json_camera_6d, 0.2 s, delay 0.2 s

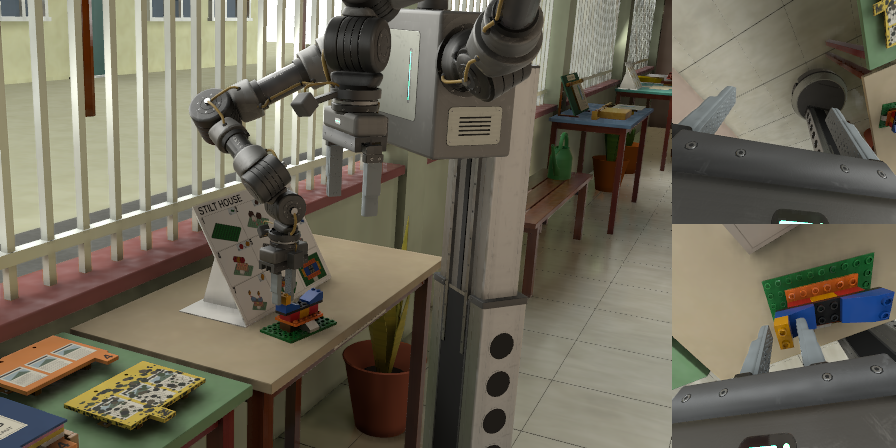R -118 162 1826, -4 96 26, 64 -18 75, 30. L 21 -37 1144, -4 97 26, -39 -25 88, 110. Base. Camera 725, 4 -97 -26
{"right": {"position": [-0.118, 0.162, 1.826], "rotation": [-0.771, -0.196, 0.605, 0.635, -0.178, 0.751], "gripper": 0.030}, "left": {"position": [0.021, -0.037, 1.144], "rotation": [-0.918, 0.069, -0.390, -0.394, -0.253, 0.884], "gripper": 0.110}, "base": [0.000, 0.000, 0.000]}

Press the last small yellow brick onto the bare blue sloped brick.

{"right": {"position": [-0.120, 0.127, 1.822], "rotation": [-0.765, -0.198, 0.613, 0.643, -0.177, 0.745], "gripper": 0.038}, "left": {"position": [0.021, -0.037, 1.144], "rotation": [-0.918, 0.068, -0.390, -0.394, -0.253, 0.884], "gripper": 0.110}, "base": [0.000, 0.000, 0.000]}
